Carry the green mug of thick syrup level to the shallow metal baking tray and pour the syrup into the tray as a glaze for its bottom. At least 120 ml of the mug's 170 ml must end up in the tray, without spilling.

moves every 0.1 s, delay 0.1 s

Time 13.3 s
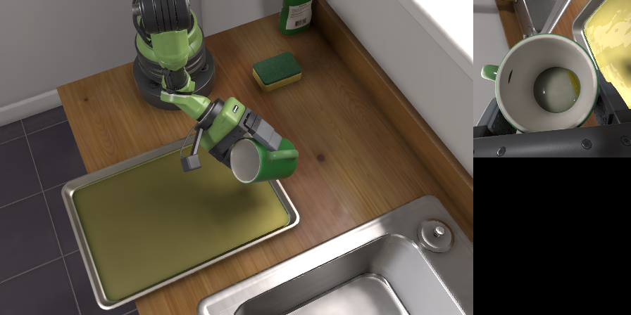C559 R512689360576553461440579490078

R496498499489487517500
R495498499488487516500
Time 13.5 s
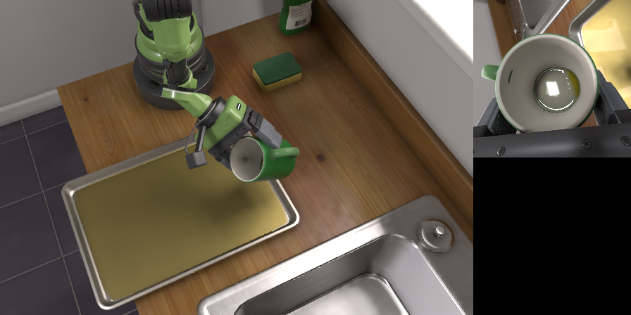C559 R511689361573558463433572481078

R494497497488487516500
R494497497487486515500
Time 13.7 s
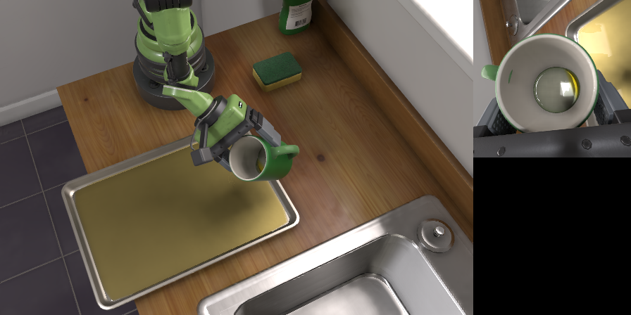C559 R510689360570563465428563471078

R493497496487486514500
R492497496486486514500
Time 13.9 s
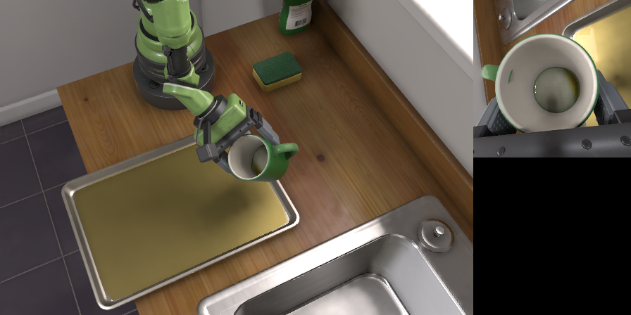C559 R509688360567566466426554461078

R492497495485486513500
R492498494485486513500
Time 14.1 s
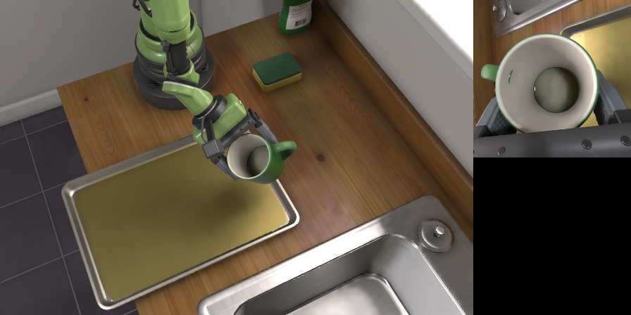C559 R508688359564569465425544450078

R491498492485485512500
R491499491485485511500
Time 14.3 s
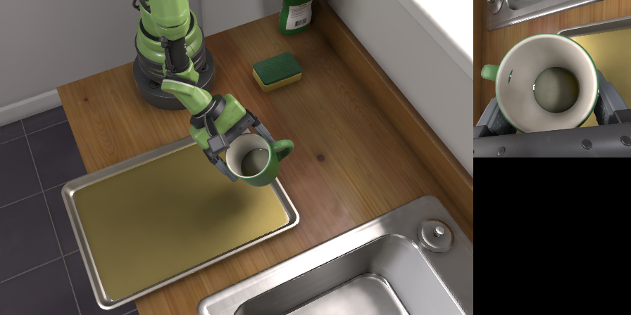C559 R506688358561571464428531438078

R491500491484485510500
R491501490484485509500
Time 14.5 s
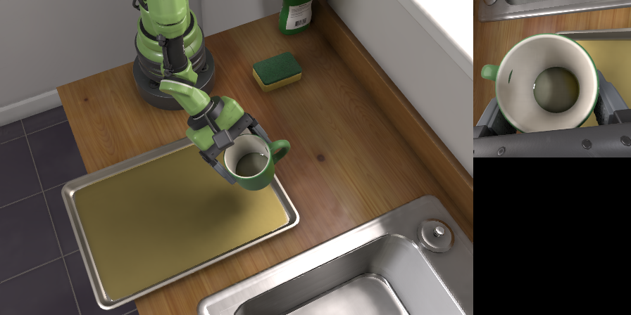C559 R505688356560571464431524432078

R493502489484485508500
R504502488486483506500
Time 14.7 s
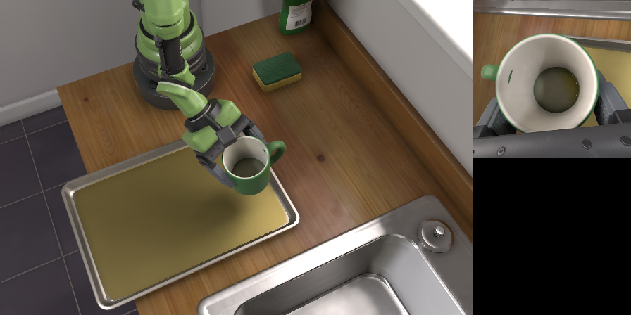C559 R504688355560571462436513424078

R518502489489482504500
R537501491493479502500
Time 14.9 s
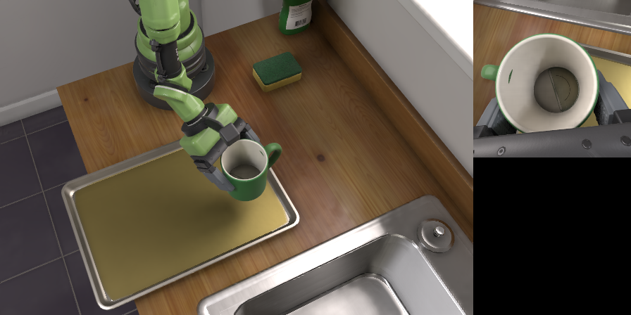C559 R504689353561570463444505417078

R551501494497478501500
R559499497499477500500
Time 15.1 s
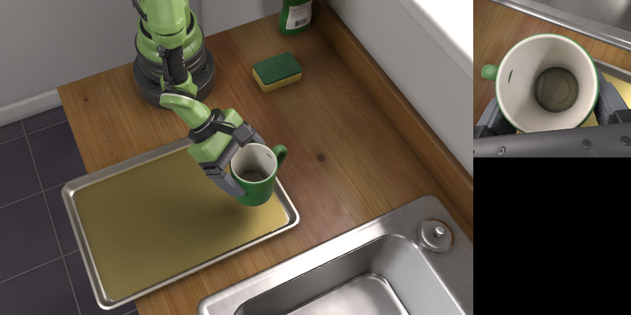C559 R511689351564570468454501411078

R561499501500477500500
R560500504500478500500
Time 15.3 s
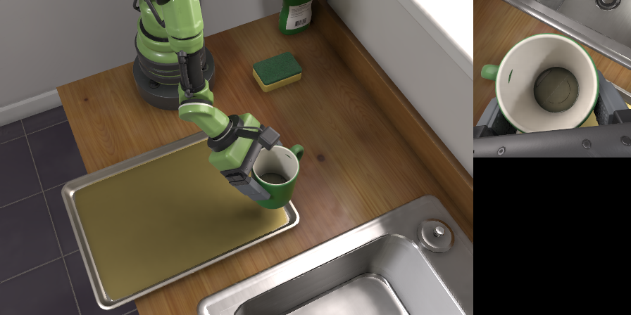C559 R523689351568570479470500405078

R557503507500479500500
R553507509500480499500
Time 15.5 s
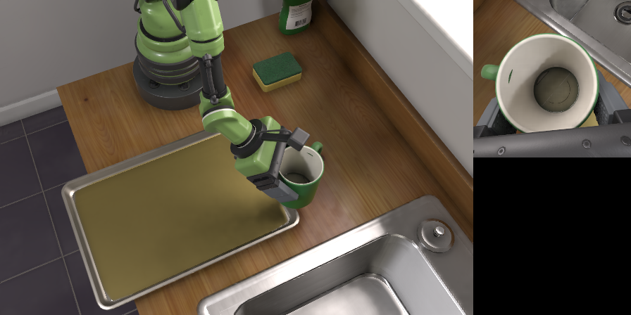C559 R531689351570570485479500402078

R549512510500480499500
R541521510500482499500
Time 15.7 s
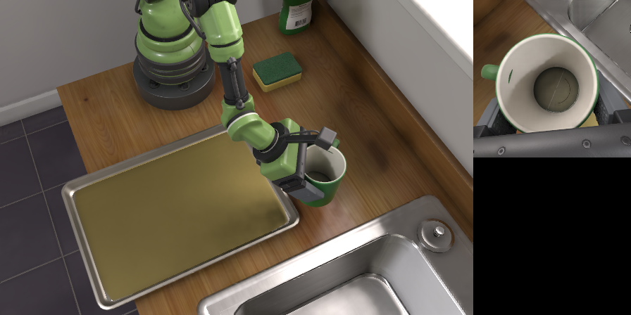C559 R540691353571570493491500400078

R533527509500484499500
R522529507500489499500
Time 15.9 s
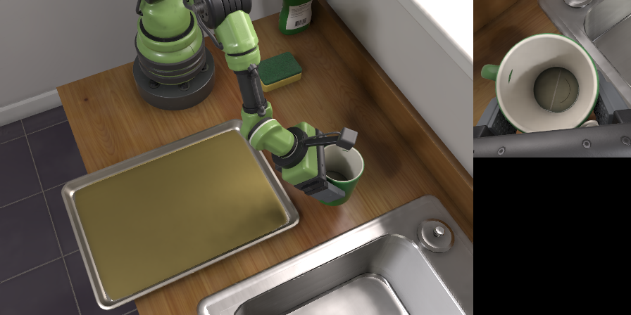C559 R547695354571570501502500400078

R512526504500493500500
R505519502
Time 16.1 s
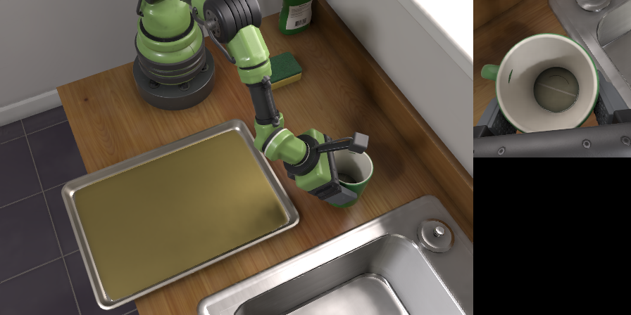C559 R550700355572570506508500400078

R501513500
hold
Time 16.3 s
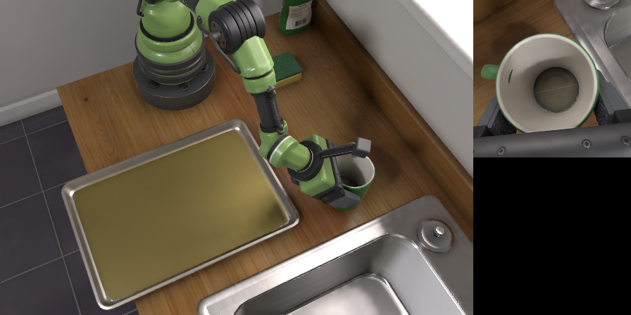C559 R551703356571570507510500401078

R500503500
hold
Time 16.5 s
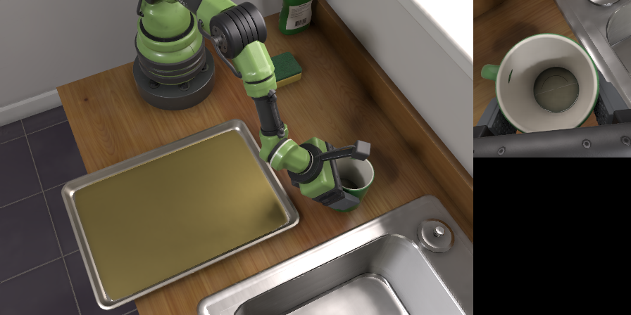C559 R551704356571570507510500401078

hold
R500499500
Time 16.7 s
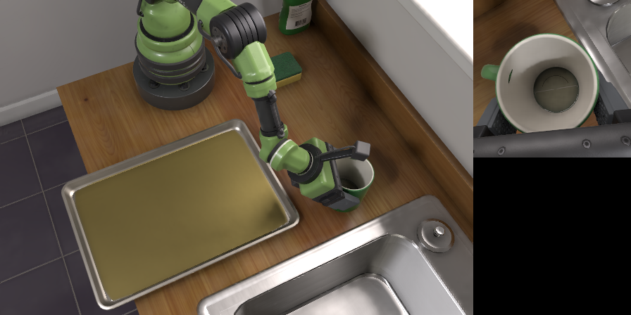C559 R551704356571570507510500400078

hold
hold
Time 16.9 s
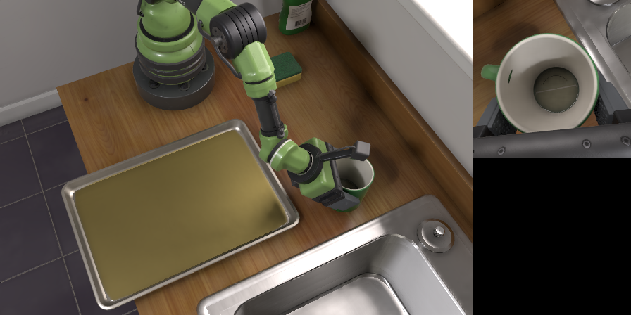C559 R551704356571570507510500400078

hold
R500500500500500500516
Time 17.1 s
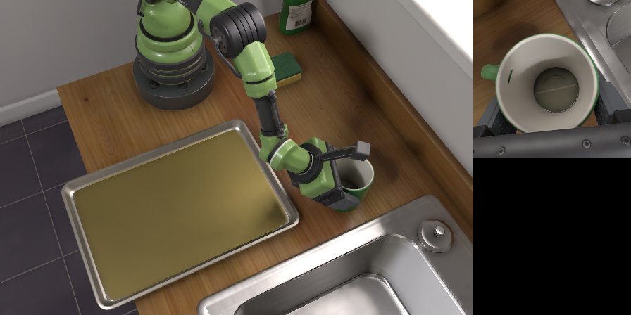C559 R551704356571570507510500400078

hold
hold
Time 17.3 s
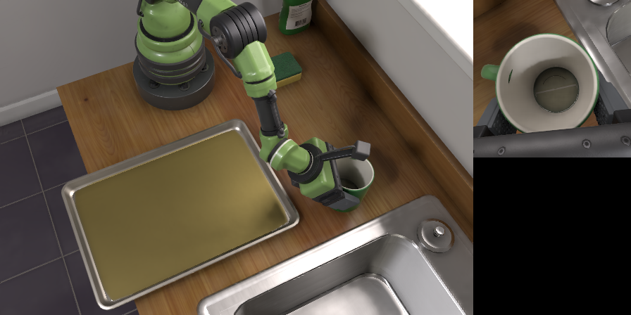C559 R551704356571570507510500400093

hold
hold
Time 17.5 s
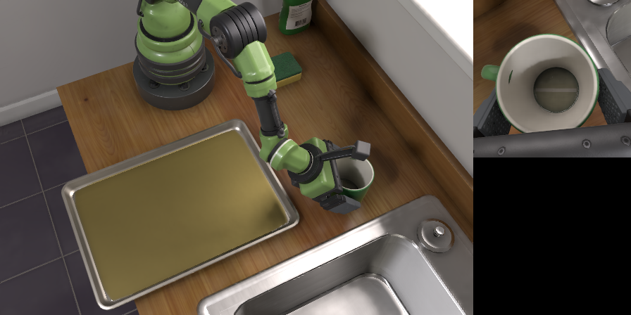C559 R551704356571570507510500400094

R499496500
R497491500
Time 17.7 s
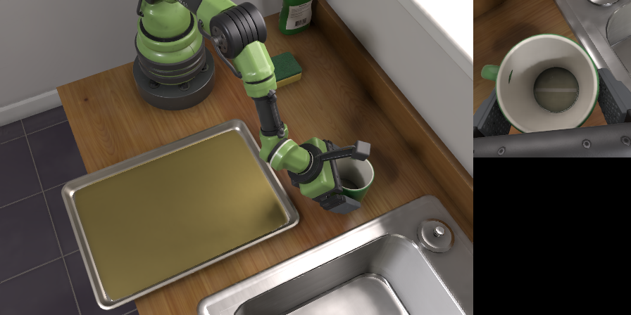C559 R551704356571570507510500400094

R494478499
R490466499
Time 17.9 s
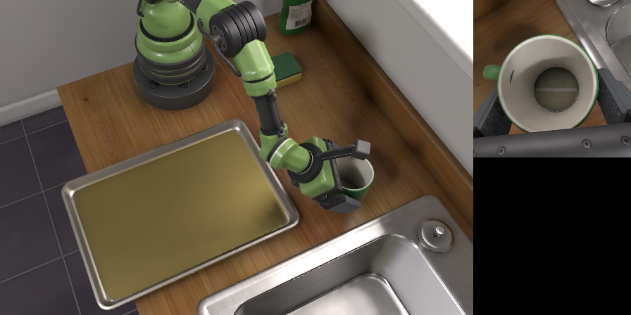C559 R550702356571570507510500400094

R486453498500499500500
R483445498
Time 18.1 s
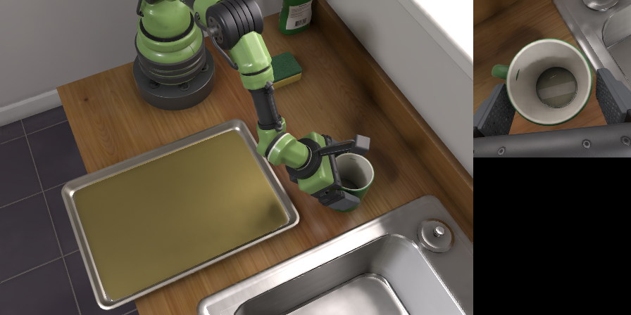C559 R549696355571570507510500400094

R483444499
R483447499
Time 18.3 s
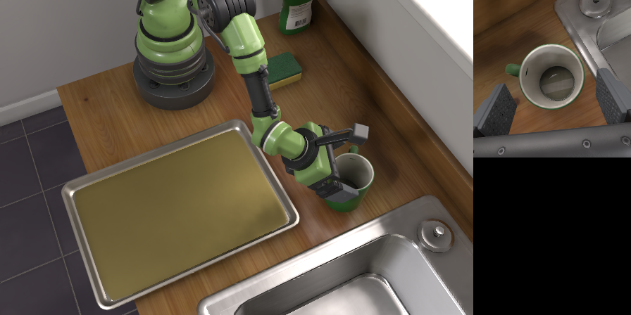C559 R546687355571570507510499401094

R486458499
R490470499
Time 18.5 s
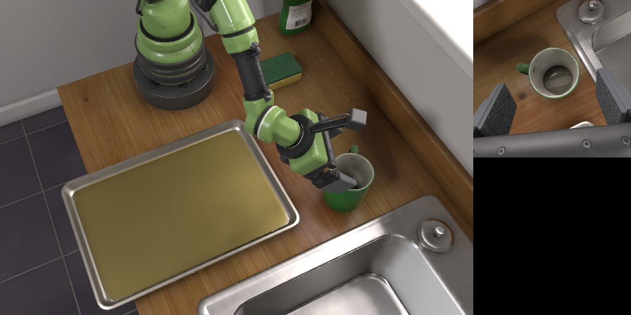C559 R543678355571570507510500401094

R495483499
R498492500
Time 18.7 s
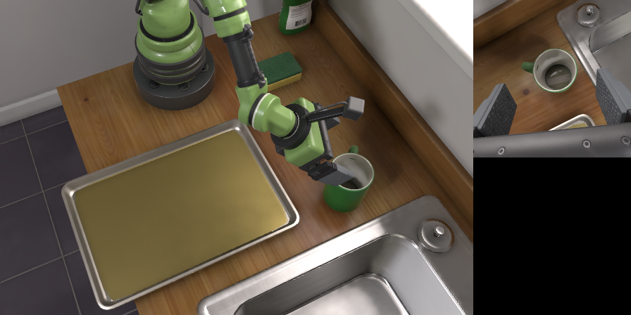C559 R541673355571570507511500401094

hold
hold
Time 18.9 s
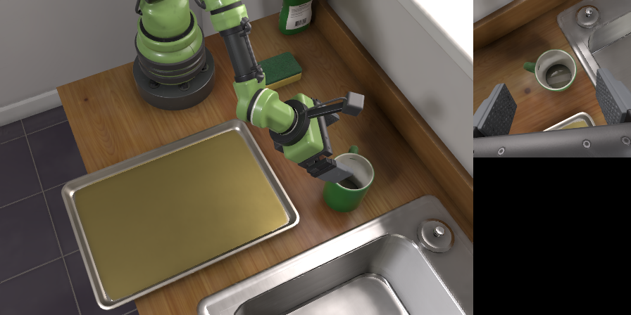C559 R541672355571570507511500401094

hold
hold
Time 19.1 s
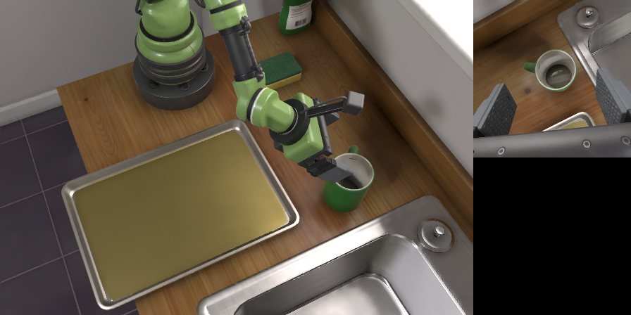C559 R541672355571570507511500401094

hold
hold
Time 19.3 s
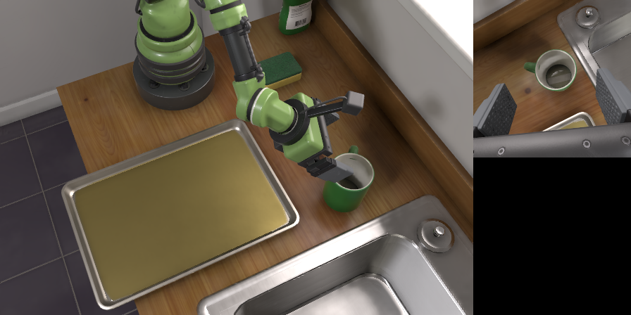C559 R541672355571570508511500401094

hold
hold
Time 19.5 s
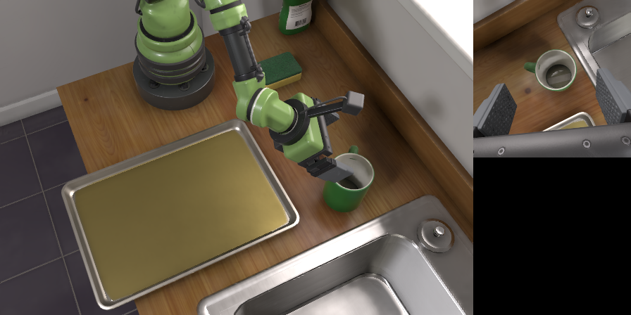C559 R541672355571570508511500401094

hold
hold
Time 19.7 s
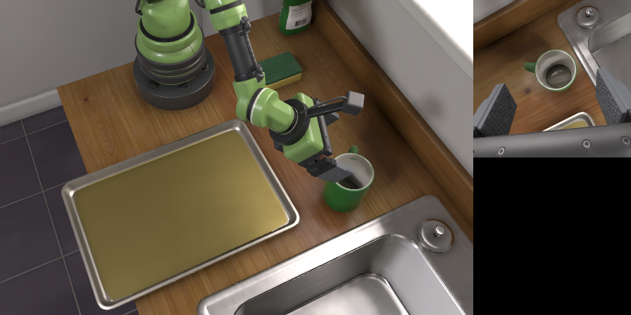C559 R541672355571570508511500401094

hold
hold
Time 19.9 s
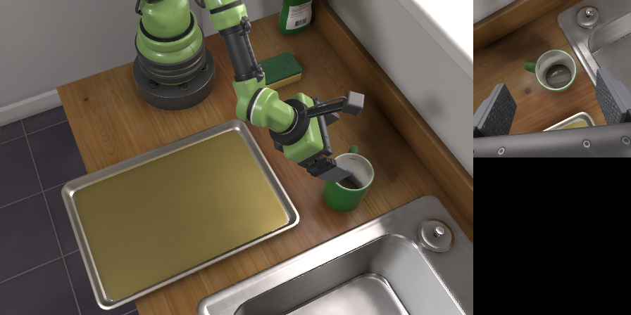C559 R541672355571570508511500401094

hold
hold
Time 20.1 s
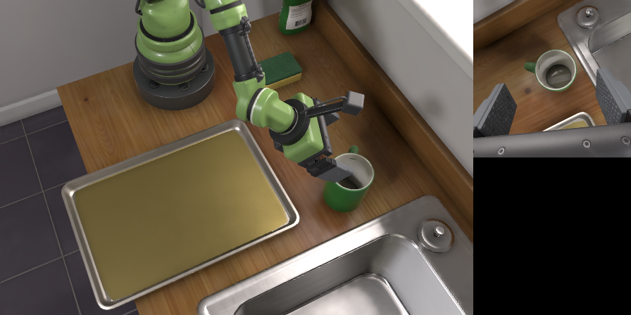C559 R541672355571570508511500401094

hold
hold
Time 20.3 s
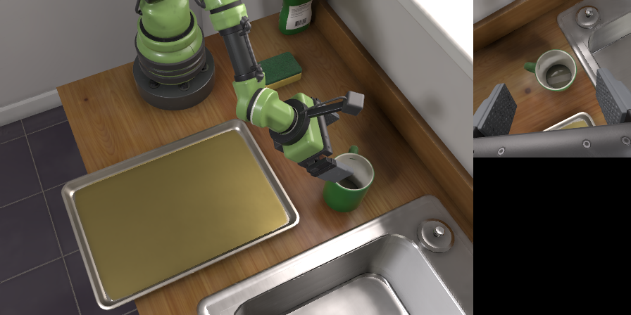C559 R541672355571570508511500401094

done
